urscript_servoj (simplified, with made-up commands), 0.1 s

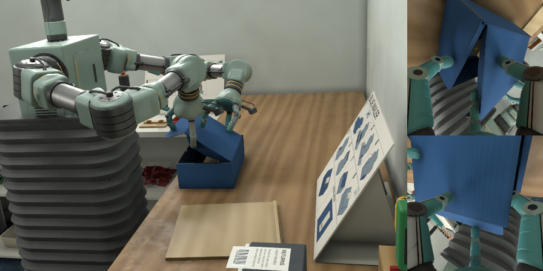R joints 80 38 -76 110 -103 91 -7, 428 -59 160, -17 47 -86, -68 -69 -25, 84, tips 0 -49 147, 44 23 147, -44 26 146. L joints 67 41 -70 86 -91 92 -30, 486 113 108, -26 -68 -68, 80 -55 24, 82, tips 0 49 147, 42 -25 147, -41 -24 147. Torso joints 344. Base. Camera 759 -1398 583, -20 93 -30, 98 18 -9
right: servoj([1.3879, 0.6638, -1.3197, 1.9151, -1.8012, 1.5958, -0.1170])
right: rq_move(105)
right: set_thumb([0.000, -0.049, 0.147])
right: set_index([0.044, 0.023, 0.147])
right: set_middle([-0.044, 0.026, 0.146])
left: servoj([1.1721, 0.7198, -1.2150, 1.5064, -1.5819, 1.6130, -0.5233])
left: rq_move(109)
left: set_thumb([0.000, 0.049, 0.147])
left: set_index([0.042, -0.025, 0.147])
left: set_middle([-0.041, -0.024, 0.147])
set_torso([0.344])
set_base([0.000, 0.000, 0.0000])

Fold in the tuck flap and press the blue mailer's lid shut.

right: servoj([1.4277, 0.6544, -1.3668, 2.0849, -2.0431, 1.5682, 0.1810])
right: rq_move(134)
right: set_index([0.038, 0.018, 0.146])
right: set_middle([-0.038, 0.024, 0.147])
left: servoj([1.1768, 0.7153, -1.2181, 1.5026, -1.5816, 1.6197, -0.5163])
left: rq_move(104)
left: set_thumb([0.000, 0.047, 0.147])
left: set_index([0.042, -0.024, 0.147])
left: set_middle([-0.050, -0.021, 0.146])
set_base([0.000, 0.000, -0.0003])
